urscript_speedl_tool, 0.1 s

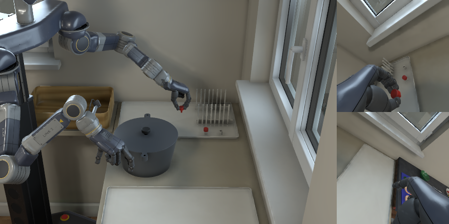R -171 950 1248, 0 100 0, 96 0 -26, 96, tips 15 -13 123, 24 106 124, 6 106 125, -10 40 66, -21 39 60. L 65 1035 1775, 8 100 2, -94 8 -34, 13, tips 15 -32 124, 24 -60 125, 6 -60 126, -10 -43 56, -22 -42 51. Base. Camera 1206, 0 51 86, 100 -1 0

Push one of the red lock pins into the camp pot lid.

speedl(in_tool([0.000, 0.000, 0.000, 0.00, 0.00, 0.00]), a=5) # right
rq_move(0) # right
set_thumb([0.000, 0.000, 0.000]) # right
set_index([0.000, 0.000, 0.000]) # right
set_middle([0.000, 0.000, 0.000]) # right
set_ring([0.000, 0.000, 0.000]) # right
set_little([0.000, 0.000, 0.000]) # right
speedl(in_tool([-0.037, 0.216, -0.059, 0.00, 0.00, 0.00]), a=5) # left
rq_move(255) # left
set_thumb([0.000, 0.000, 0.000]) # left
set_index([0.000, 0.000, 0.000]) # left
set_middle([0.000, 0.000, 0.000]) # left
set_ring([0.000, 0.000, 0.000]) # left
set_little([0.000, 0.000, 0.000]) # left
set_base([0.000, 0.000, 0.00])
